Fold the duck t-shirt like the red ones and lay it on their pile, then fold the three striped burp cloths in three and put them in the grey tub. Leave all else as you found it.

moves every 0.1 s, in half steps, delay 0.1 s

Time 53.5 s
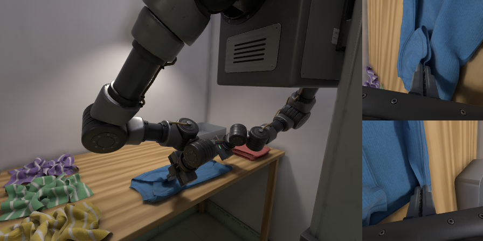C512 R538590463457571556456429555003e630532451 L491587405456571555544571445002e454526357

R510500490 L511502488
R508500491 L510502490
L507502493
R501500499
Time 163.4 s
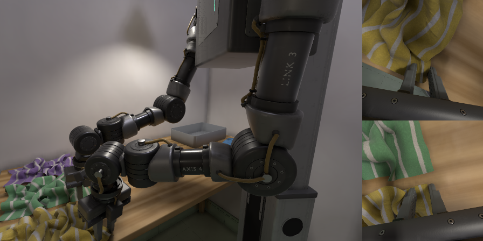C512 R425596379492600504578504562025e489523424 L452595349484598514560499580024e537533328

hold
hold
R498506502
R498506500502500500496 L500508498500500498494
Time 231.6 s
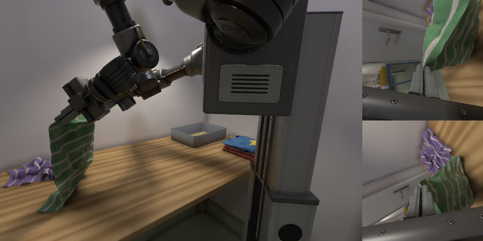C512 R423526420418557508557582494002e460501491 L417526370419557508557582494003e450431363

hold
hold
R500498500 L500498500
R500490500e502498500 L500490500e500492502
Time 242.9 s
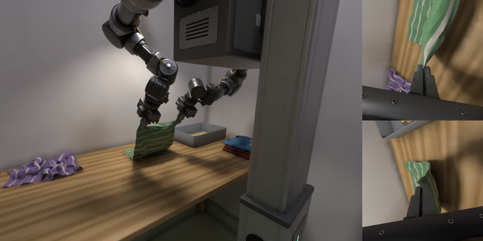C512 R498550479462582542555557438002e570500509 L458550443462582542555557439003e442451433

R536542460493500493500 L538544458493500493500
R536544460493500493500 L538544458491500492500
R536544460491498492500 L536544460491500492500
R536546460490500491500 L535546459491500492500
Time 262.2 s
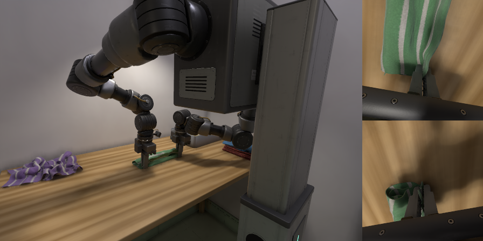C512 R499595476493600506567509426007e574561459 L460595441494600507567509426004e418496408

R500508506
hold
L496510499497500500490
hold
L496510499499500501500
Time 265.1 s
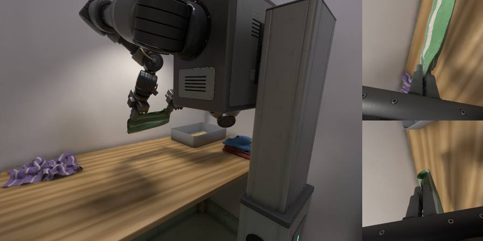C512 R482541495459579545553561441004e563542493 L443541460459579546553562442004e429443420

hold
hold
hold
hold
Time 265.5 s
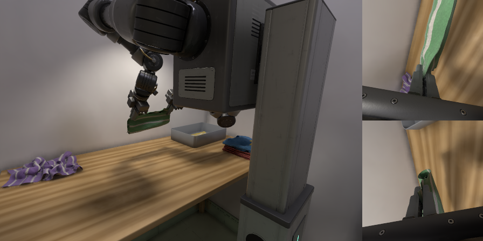C512 R482541495459579545553561441004e563542493 L443541460459579546553561442004e429443420

hold
hold
hold
hold
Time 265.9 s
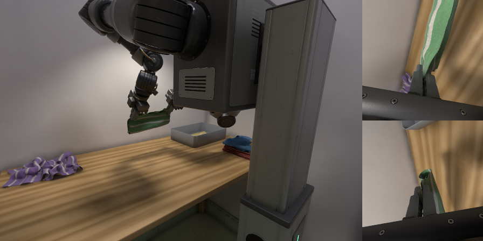C512 R482541495459579545553561441004e563543493 L443541460459579546553561442004e429443420

hold
hold
hold
hold
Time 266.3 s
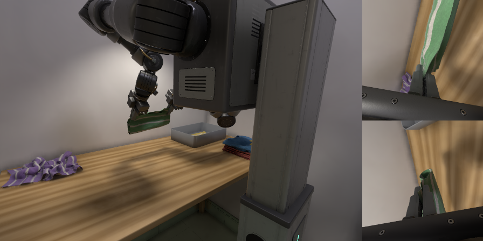C512 R482541495459579545553561441004e563543493 L443541460459579546553561442004e429443420

B500500498
B500500489
B500500475
R503500503 B500500461
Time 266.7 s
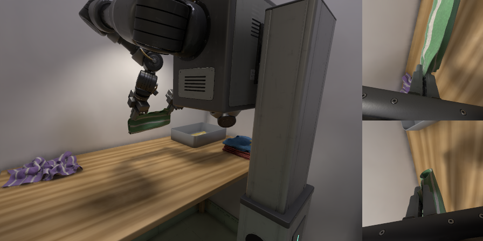C512 R483541496459579546552561441004e564543493 L443541461460579546552561441004e429443421

L505500504 B500500448
R506500502 B500500439
R504500501 B500500431
B500500428
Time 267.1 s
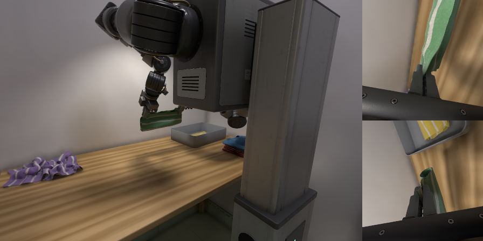C512 R501541505466579551543561434004e580543490 L456541476467579552543561434004e437443438

B500500427
L500498500 B500500429
B500500433
B500500442
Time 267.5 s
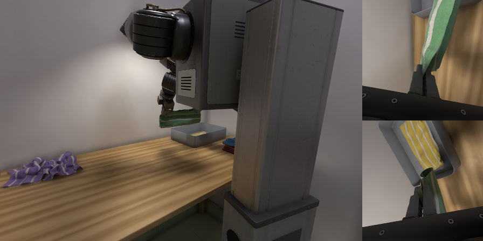C512 R529541512478579557527561426004e604543480 L479541494479579558528561426004e452443462

L499500497 B500500453
L497500497 B500500465
B500500480
R496500499 L496500499
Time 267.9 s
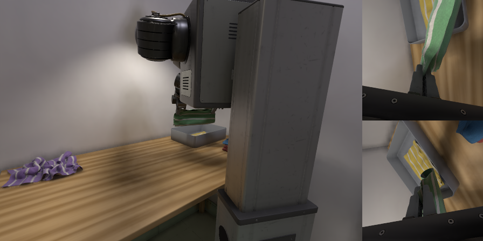C512 R549541514487579560516561423004e618543471 L497541503487579560516561423004e465443475

L494500499
hold
hold
hold
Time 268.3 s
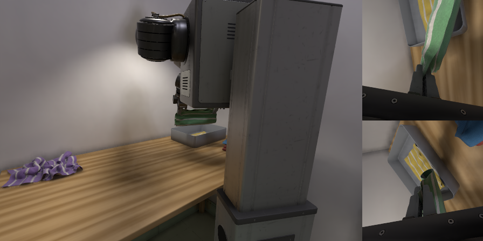C512 R550541514488579560515561423004e618543470 L498541504488579560516561423004e466443476

hold
R500500500
hold
R504500513500498500500 L507500505500498500500
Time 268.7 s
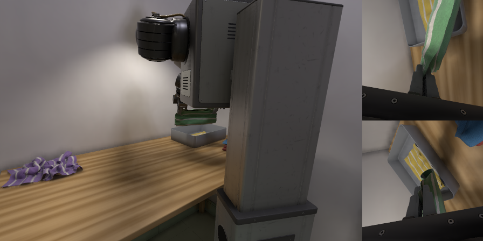C512 R550541514488579560515561423004e618543470 L498541504488579560516561423004e466443476

R512500531500494500500 L520500514500494500500
R521500551500490500500 L536500525500490500500
R527498571500486500500 L546500534500486500500
R525498578502484500500 L546498538500484500500
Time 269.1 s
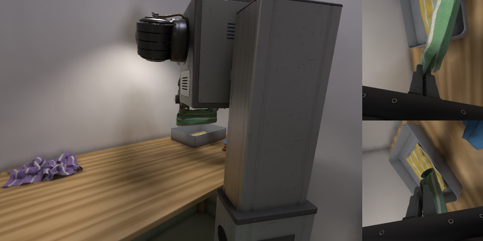C512 R552541520485579559518561423004e618544468 L502541506486579560519561423004e470443477

R521498578502484500500 L541498541500484500500
R518498575502484498500 L535498540500484500500
R514500574502482498500 L531500539500484500500
R512498572502484500500 L527500540502484500500
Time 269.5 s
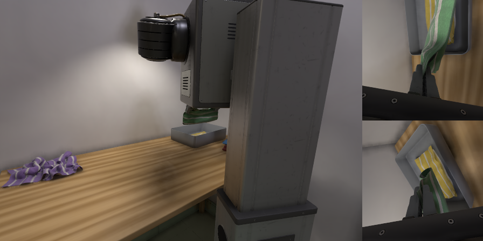C512 R557541536478579557528561426004e606548463 L511541515479579557528561426004e481445478

R509498567500484500500 L523500539502484500500
R505498566502484498500 L519498540500482500500e539508499
R500498563502484498500 L513498539500482500500
R496498560502484498500 L509498536500484500500
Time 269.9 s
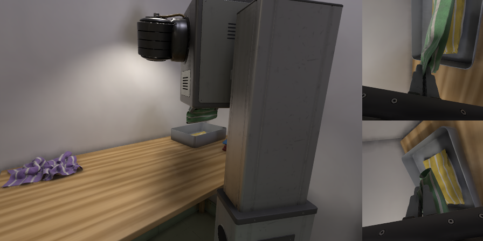C512 R559541551471579554537561430004e588545463 L516541524471579554537561430004e490448479

R493498558502484500500 L505500536500484500500
R489496555500484500500 L499500535502484500500
R486498552500482498500 L495500534502484500500
R482498549502484498500 L492500531500484500500
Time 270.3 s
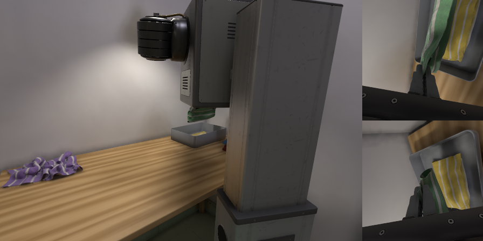C512 R558541563464579550545561435004e577536470 L517541532465579550545561435004e496452479

R477498546502484500500 L488500530500484500500
R471504545496488497500 L479506533499488496500
R467514544491494492500 L473516535493494493500
R464530546490500490500 L464530540488498489500
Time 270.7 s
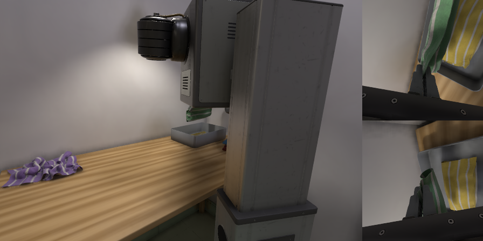C512 R553542574459580545553560440004e573526477 L515541539460580545553560440004e499455479

R463544544488502489500 L459544543488500489500
R469552533488502487500 L464554536488500487500e476552508
R480556520488500487500 L477558524488500487500e480562506
R495560507490500490500 L490560508490500490500e489564502
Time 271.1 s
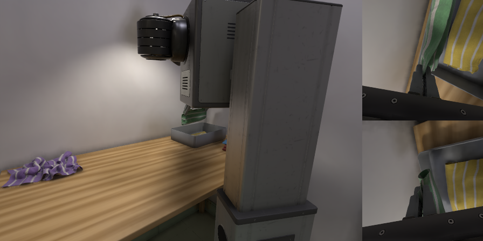C512 R545550583466586537558550436004e573514486 L507550547466586537558550436004e494464480

R505562497490502490500 L503564496490500490500e504552499
R513564484490502490500 L513564484490500490500e505552497
R521558478490500490500 L521558478490500490500e505550497
R529554469489500492500 L527554469489500492500
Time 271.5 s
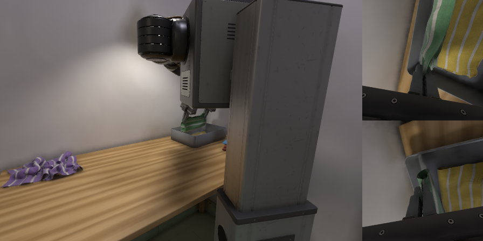C512 R545564582473592530561540432004e575509490 L507564547473592530561540432004e494476480

R534552462489500492500 L534550462489500492500
R536548460490500490500 L536548460490500490500
R534548462490500490500 L534548462490500490500
R532548463488500489500 L532548461488500489500
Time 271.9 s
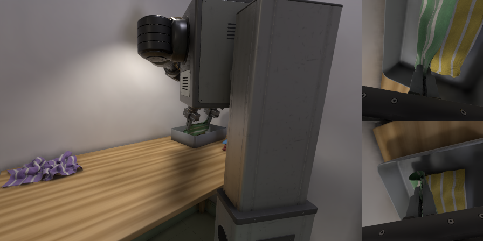C512 R552575575479595523564531429004e578516487 L513575540479595523564531429004e496484479

R532548463488500489500 L532548463488500489500
R529540469490500490500 L529542469490500490500
R523532474493500493500 L523532474491500492500
R513516486497500495500 L513516484
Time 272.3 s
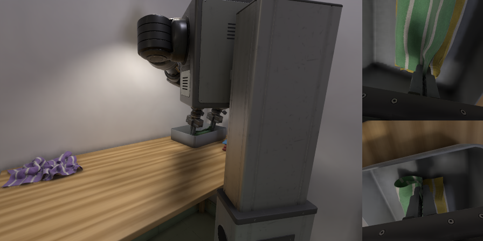C512 R559585567487598515565520427004e580521485 L520585532487598515566520427004e498491477

L505506495498500498500
R500500500498500500500
hold
hold
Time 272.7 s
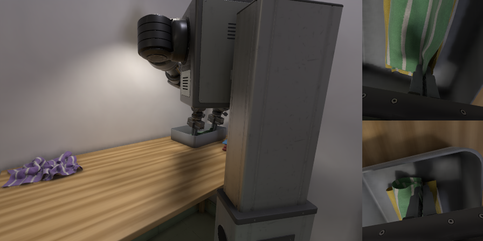C512 R560588566489599513566517427004e581522484 L522587530489599513566517427004e499492477

hold
hold
hold
R500500500500500500505 L498500498500500500510
R500500498 L500500498500500500505
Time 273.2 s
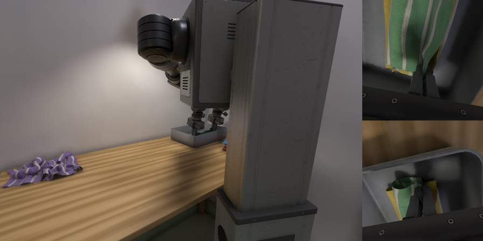C512 R560588566488599513566517427004e581522484 L522587530489599513566517427004e499492477

hold
hold
hold
hold
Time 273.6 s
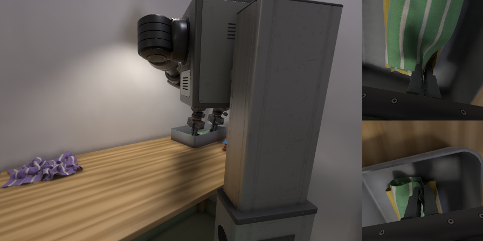C512 R561588566488599513566517427008e581523484 L522587530489599513566517427007e498492477

R500500500500500500508 L500500500500500500509
hold
L500500498
hold
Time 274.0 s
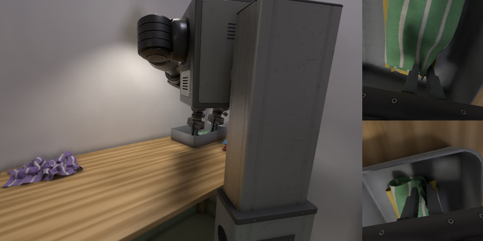C512 R561588566488599512566517427016e581522484 L522587530489599513566517427016e498492477

R500500498500500500508 L500500500500500500508
L500500500
R502500498 L502500498
R507500493 L508500491
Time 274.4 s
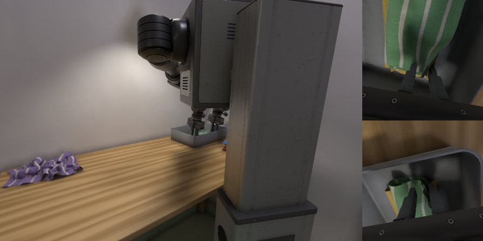C512 R561588565488599512566517427024e581523484 L522588530489599513566517427024e498492477

R513502484498500498500 L513500484498500498500
R519500477496500497500 L519500477496500497500
R523496474496500497500 L523496474494500497500
R521482478 L521482478
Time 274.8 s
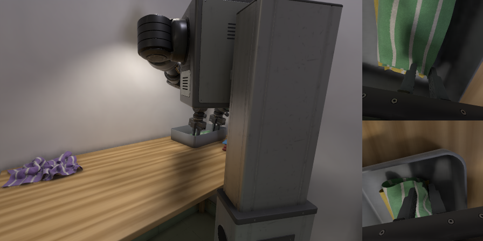C512 R564588562490599511566515426024e582527481 L525588527490599511566515427024e497492477

R511470486502500500500 L511468486502500500500
R503460494504500503500 L503460496506500503500
R498458502504500503500 L496458501505500505500e490466508
R497456504503500505500 L497456504503500505500e495462507
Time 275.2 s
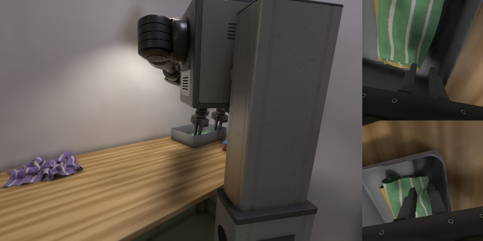C512 R566581559489599513566517427024e585532478 L527581524489599513566517427024e494488478

R497456504505500505500 L498456502505500505500
R499456504509500508500 L498456502509500508500
R498456502512500511500 L498456502510500510500
R498458500514500513500 L498458500512500513500
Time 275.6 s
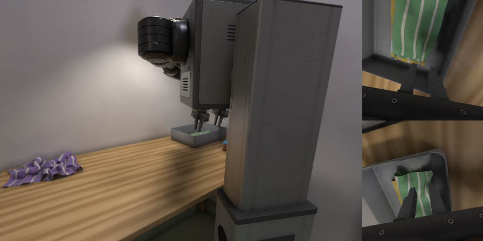C512 R565572560484597518565524428024e586533478 L527571525484597518565524428024e493481480

R500458500514500513500 L500458500514500513500e514466501
R502466498510500510500 L502464500512500511500e515462499
R502474498509500508500 L500474498509500508500e516470501
R500486500e497506493 L500486498
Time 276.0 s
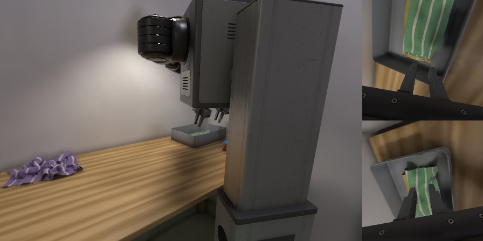C512 R566563560476593526562536430024e586536474 L527563525477593527563536431024e495474480

Re498500498 L498496500502500502500
R498498502
hold
hold
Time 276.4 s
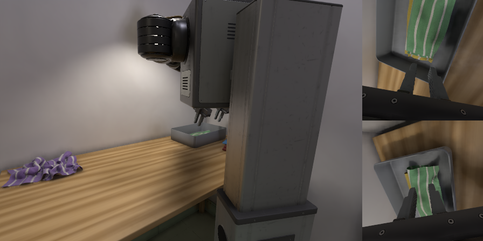C512 R565562560475593528562537431024e585536473 L526562525475593528562537431024e497471480

hold
R502500488503496496500 L495500505501496494500
R503500476505492493503 L488500510502492488503
R501502462508486489500 L480502517503486482500
R502502449509482485505 L475504522504484478504
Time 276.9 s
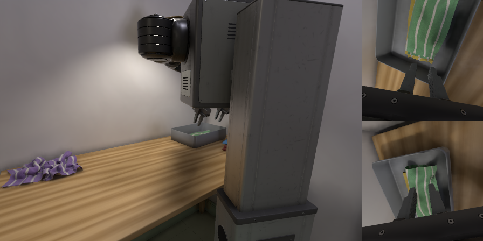C512 R566562558476593529565537433024e587539471 L525562526478593528565536433025e493471480

R505504446509480483500 L473504523505482476500
R505504446511480486500 L473502523505482476500
R505504446511480486500 L475502524505482476500
R505502444509480483504 L475502526505482476504
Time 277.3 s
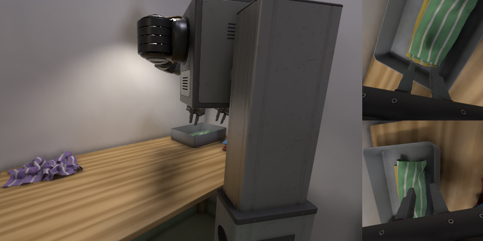C512 R566563547482593533577534446029e594547463 L520563531490595529579526444029e480473481

R505502446509480483500 L475502526505482476500
R505504446509480485500 L473502525505482476500
R505504446509480485500 L473502525505484476500
R504502448509480485503 L475502524505484476503
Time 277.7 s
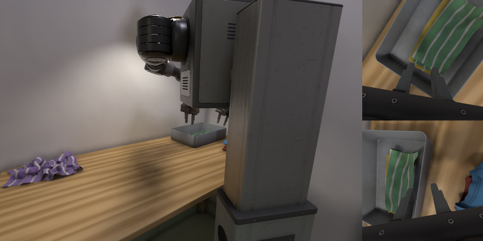C512 R568564535488592538588528461033e604552456 L514563536502595532589513456033e468476480

R502500458508484489500 L480500520504486480500
R502502468506488491500 L485500515503490486500
R501502484 L492500509502494492500
R501500496
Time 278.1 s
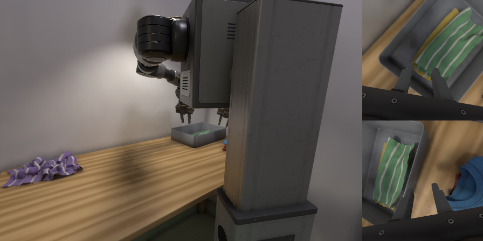C512 R568564525492590543594521474036e614555451 L510564541512593535594501465036e459479478

hold
hold
hold
B500500505
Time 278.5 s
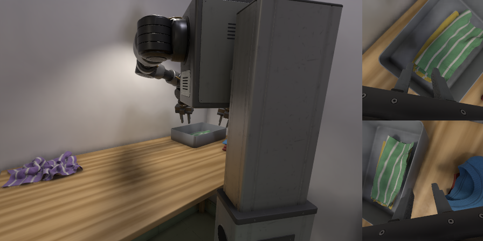C512 R568564525492590543594521474036e614555451 L510564541513593535594500466036e458480477

B500500513
B500500524
R496500499 L496500499 B500500533
B500500542
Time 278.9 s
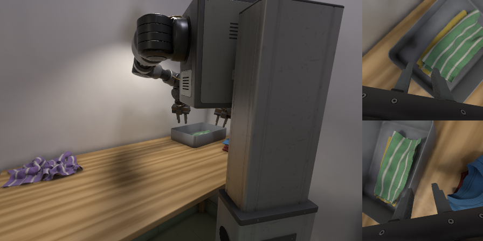C512 R561564526490590542595521479036e611555453 L502564539511593536596500471036e455480474

R496500499500498500500 L497500497 B500500550
B500500557
B500500564
L498500499 B500500570
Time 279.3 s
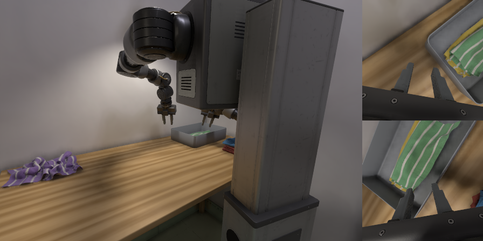C512 R541564526484590540597521492036e600555461 L481564531506593537599500484036e442480459

R498498499 B500500574
B500500578
L499498497 B500500580
B500500581
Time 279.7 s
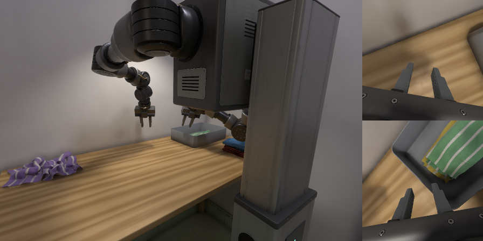C512 R505564519474590535596521517036e581555471 L445564509497593537600500509036e427480433

B500500581
B500500579
B500500577
B500500573
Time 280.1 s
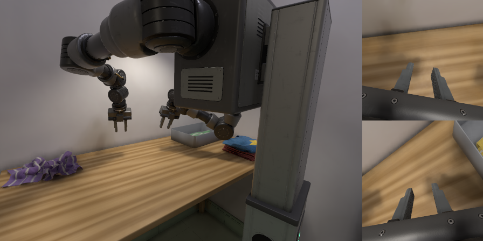C512 R473564505467590527589521540036e558555476 L417564480488593535594500533036e418480402

B500500569
B500500562
L501500502 B500500556
B500500548
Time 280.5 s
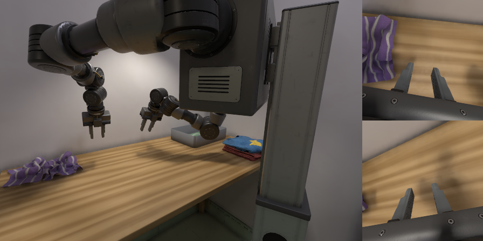C512 R450564487462590520579521557036e538555475 L400564451481593532586499551036e417480374

B500500540
R503500501 B500500530
R503500503 L502500504 B500500521
B500500512
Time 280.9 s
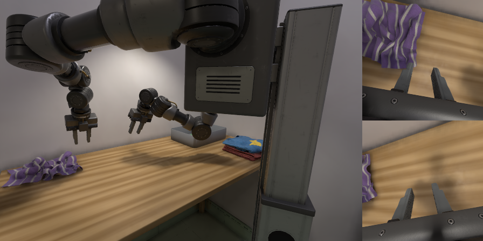C512 R440564476460590516573521565036e527555473 L394564436478593530580499560036e419480358

R501500504
hold
hold
hold
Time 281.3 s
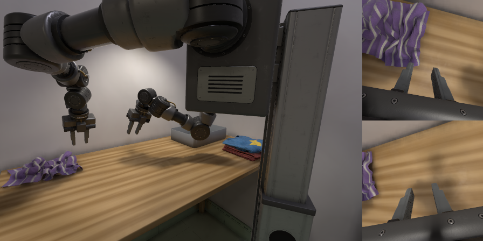C512 R438564474460590515572521567036e525555473 L393564433477593530579500562036e419480355

hold
L498510501497498499500
L494522502496496495500
L492536501493494492500
L490542502492494490500
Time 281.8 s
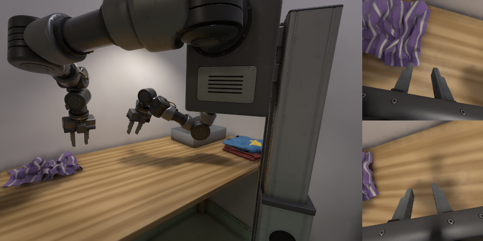C512 R438564474459590515572521567036e525555473 L392566433478594528578499563036e420481357

L493530503e515532522
Le508538503
Le506542493
Le509546495
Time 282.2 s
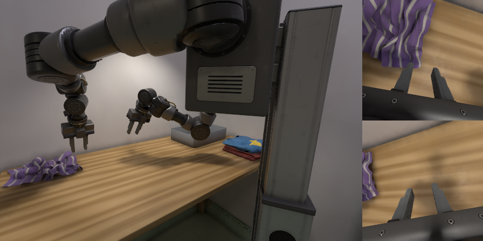C512 R438564474460590515572521567036e525555473 L391572434482595524576498565036e423487362

Le510546494
Le512544498
Le513540501
Le516540502
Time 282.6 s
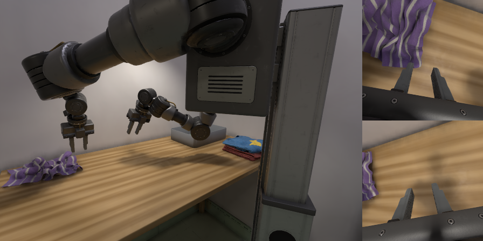C512 R438564474460590515572521567036e525555473 L391572433482595524576498565036e425497361

Le517540504
Le519542505
Le519538505
Le520536507
